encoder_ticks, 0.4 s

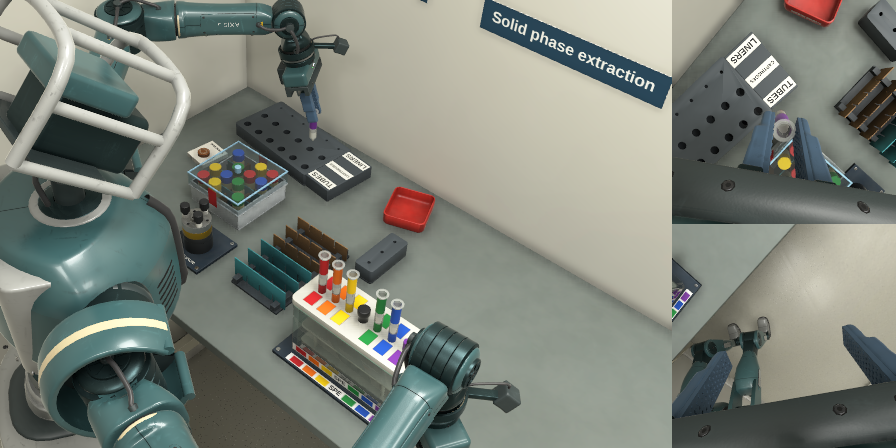R joints 101 77 -80 110 -81 108 -145, 381 -380 277, 0 0 -100, 0 -100 0, 110. L joints 112 72 -111 85 -79 76 -19, 504 449 207, 23 -13 -96, -50 -87 -1, 20. Torso joints 443. Base. Camera 59 -855 1188, 27 68 -68, 95 -32 6
3195,2923,1136,3302,1132,3280,398,110,3323,2866,782,3017,1151,2909,1837,20,443,0,0,2048

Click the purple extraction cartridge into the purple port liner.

3196,2923,1136,3302,1132,3280,398,110,3345,2781,769,3130,1162,2885,1962,0,442,0,0,2048
